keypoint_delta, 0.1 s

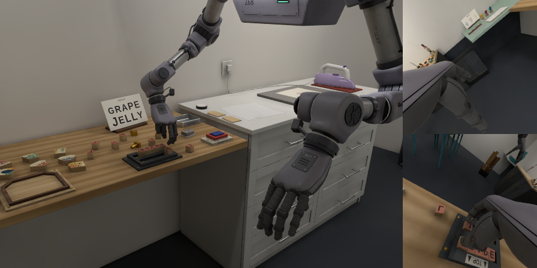R -123 475 1234, -3 99 10, 53 11 -84, 36, tips 15 21 124, 23 72 125, 5 72 125, -12 41 61, -27 38 56. L 168 377 570, 0 100 0, 79 0 61, 96, tips 15 12 123, 26 -105 124, 5 -106 125, -16 -106 122, -40 -102 103. Base. Camera 544, 0 35 94, 100 -1 0

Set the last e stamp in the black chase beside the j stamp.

R487495518523482552485504532t500500500i500500500r500499505l500500502 L500500500500500500500500500t500500500 B500500500
